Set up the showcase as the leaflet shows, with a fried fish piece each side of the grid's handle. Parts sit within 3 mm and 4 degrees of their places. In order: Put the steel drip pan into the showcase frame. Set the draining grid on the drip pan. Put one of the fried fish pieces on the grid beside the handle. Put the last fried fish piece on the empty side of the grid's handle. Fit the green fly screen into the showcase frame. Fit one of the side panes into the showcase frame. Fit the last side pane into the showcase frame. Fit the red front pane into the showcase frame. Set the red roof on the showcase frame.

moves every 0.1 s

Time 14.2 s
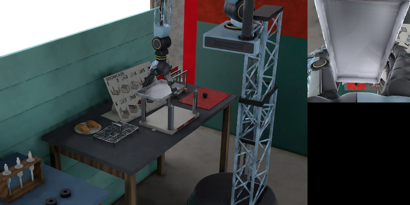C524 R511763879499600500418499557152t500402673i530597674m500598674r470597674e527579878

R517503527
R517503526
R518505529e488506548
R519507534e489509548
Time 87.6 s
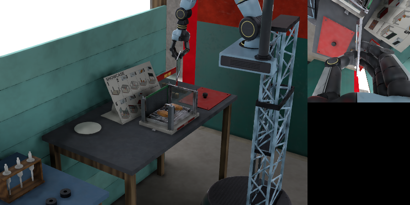C524 R541745978491600502402491517000t500487676i530510678m500510678r470510678e594573949

R486477448499478499500
R484482447499477499500
R482486446499477500500
R481489445499477500500
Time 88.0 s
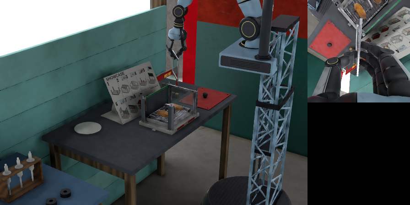C524 R534736955492600499402492483000t500487676i530510678m500510678r470510678e597568939

R481492445499477500500
R479494445499477500500
R478496446499478500500
R477498446499479500500
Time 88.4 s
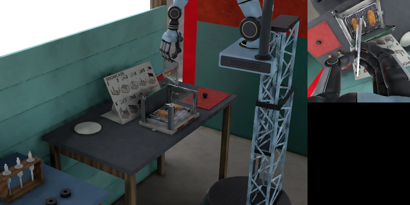C524 R526734932493600497413492452000t500487676i530510678m500510678r470510678e593567932

R477499446499479500500
R478500446499480500500
R478501446499482500500
R478502445500484501500
